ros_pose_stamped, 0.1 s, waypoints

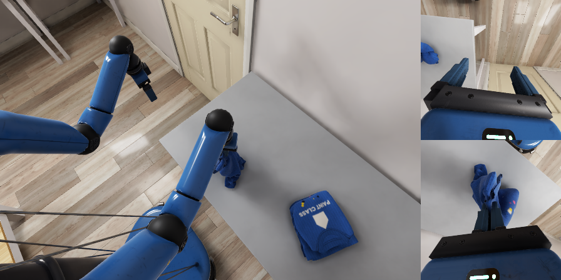R 543 19 186, 3 1 -100, -67 74 -1, 9. L 473 421 222, 4 -3 -100, 8 100 -3, 94. Base. Camera 352 -263 985, 20 39 -90, 78 -62 -9
right_pose: {position: {x: 0.5427, y: 0.0190, z: 0.1859}, orientation: {x: -0.357, y: 0.934, z: 0.002, w: 0.015}}
right_gripper: {position: 0.0087}
left_pose: {position: {x: 0.4732, y: 0.4208, z: 0.2219}, orientation: {x: 0.040, y: 0.999, z: -0.014, w: 0.021}}
left_gripper: {position: 0.0940}
base: {forward: 0.0000, left: 0.0000, turn_left: 0.000}

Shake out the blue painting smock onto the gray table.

right_pose: {position: {x: 0.5495, y: 0.0171, z: 0.2146}, orientation: {x: -0.357, y: 0.934, z: 0.003, w: 0.001}}
right_gripper: {position: 0.0047}
left_pose: {position: {x: 0.4800, y: 0.3984, z: 0.2295}, orientation: {x: 0.121, y: 0.990, z: -0.043, w: 0.063}}
base: {forward: 0.0000, left: 0.0001, turn_left: 0.000}
